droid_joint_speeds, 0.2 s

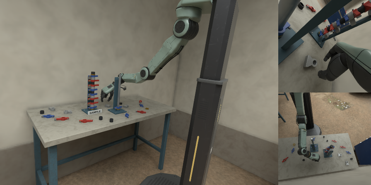R joints 15 38 45 41 -67 -109, 767 -55 797, 36 -9 -93, 26 97 0, 27, tips 20 24 149, 20 88 150, 8 52 89, -14 48 80. Torso joints 684. Base. Camera -264 945 1205, 54 -81 -21, -82 -57 9

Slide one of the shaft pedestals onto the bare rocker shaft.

[0.00, -0.15, 0.21, -0.02, -0.04, 0.04, 0.76, 0.000, 0.000, 0.000, 0.000, 0.000, 0.000, 0.000, 0.000, 0.000, 0.000, 0.000, 0.000, 0.000, 0.000, 0.000, 0.00]
